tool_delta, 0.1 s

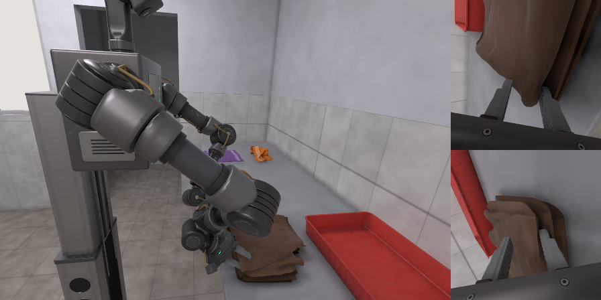R 84 580 586, 80 58 12, -58 81 -9, 40. L 51 579 806, 80 59 13, -58 81 -9, 40. Base. Camera 638, 1 30 95, 100 -4 0

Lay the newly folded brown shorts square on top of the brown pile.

R500510480500500500500 L501510481 B500500500
